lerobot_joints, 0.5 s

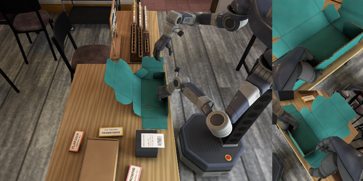R joints 53 67 -70 104 69 -90 22, 453 -175 984, -28 3 -96, 88 40 -25, 60, tips 15 9 124, 21 84 125, 4 84 125, -12 85 122, -27 87 109. L joints 32 63 -102 93 47 -55 65, 460 3 823, -25 -22 -94, -95 23 20, 0, tips 16 -33 123, 21 -46 124, 4 -45 124, -12 -43 120, -27 -49 109. Torso joints 588. Base. Camera 667 824 1843, -2 -65 -76, -100 3 0
{"right_j1.pos": 53.0, "right_j2.pos": 66.5, "right_j3.pos": -70.0, "right_j4.pos": 104.4, "right_j5.pos": 69.4, "right_j6.pos": -90.0, "right_j7.pos": 22.2, "right_grip.pos": 62, "right_thumb_x.pos": 15.1, "right_thumb_y.pos": 9.4, "right_thumb_z.pos": 124.3, "right_index_x.pos": 20.9, "right_index_y.pos": 84.3, "right_index_z.pos": 125.3, "right_middle_x.pos": 4.5, "right_middle_y.pos": 84.4, "right_middle_z.pos": 125.1, "right_ring_x.pos": -12.4, "right_ring_y.pos": 85.3, "right_ring_z.pos": 121.7, "right_little_x.pos": -27.4, "right_little_y.pos": 86.8, "right_little_z.pos": 108.7, "left_j1.pos": 31.8, "left_j2.pos": 63.4, "left_j3.pos": -102.0, "left_j4.pos": 92.6, "left_j5.pos": 47.2, "left_j6.pos": -54.5, "left_j7.pos": 65.2, "left_grip.pos": 0, "left_thumb_x.pos": 16.1, "left_thumb_y.pos": -33.5, "left_thumb_z.pos": 123.0, "left_index_x.pos": 20.9, "left_index_y.pos": -46.3, "left_index_z.pos": 124.3, "left_middle_x.pos": 4.5, "left_middle_y.pos": -45.0, "left_middle_z.pos": 124.2, "left_ring_x.pos": -11.8, "left_ring_y.pos": -42.9, "left_ring_z.pos": 120.0, "left_little_x.pos": -27.4, "left_little_y.pos": -49.1, "left_little_z.pos": 108.8, "t1.pos": 587.9, "forward.pos": 0.0, "left.pos": 0.0, "turn_left.pos": 0.0}

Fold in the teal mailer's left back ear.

{"right_j1.pos": 44.4, "right_j2.pos": 61.4, "right_j3.pos": -73.8, "right_j4.pos": 103.5, "right_j5.pos": 56.9, "right_j6.pos": -89.9, "right_j7.pos": 49.1, "right_grip.pos": 63, "right_thumb_x.pos": 15.3, "right_thumb_y.pos": 9.7, "right_thumb_z.pos": 124.2, "right_index_x.pos": 21.1, "right_index_y.pos": 84.4, "right_index_z.pos": 125.2, "right_middle_x.pos": 4.4, "right_middle_y.pos": 83.7, "right_middle_z.pos": 125.1, "right_ring_x.pos": -12.4, "right_ring_y.pos": 85.1, "right_ring_z.pos": 121.7, "right_little_x.pos": -27.4, "right_little_y.pos": 86.8, "right_little_z.pos": 108.7, "left_j1.pos": 33.3, "left_j2.pos": 62.0, "left_j3.pos": -102.8, "left_j4.pos": 92.6, "left_j5.pos": 47.1, "left_j6.pos": -52.6, "left_j7.pos": 64.4, "left_grip.pos": 0, "left_thumb_x.pos": 16.3, "left_thumb_y.pos": -70.4, "left_thumb_z.pos": 104.0, "left_index_x.pos": 17.9, "left_index_y.pos": -24.8, "left_index_z.pos": 112.5, "left_middle_x.pos": 5.8, "left_middle_y.pos": -34.9, "left_middle_z.pos": 118.6, "left_ring_x.pos": -11.6, "left_ring_y.pos": -42.9, "left_ring_z.pos": 120.5, "left_little_x.pos": -27.1, "left_little_y.pos": -49.7, "left_little_z.pos": 108.7, "t1.pos": 587.4, "forward.pos": 0.0, "left.pos": 0.0, "turn_left.pos": 0.0}
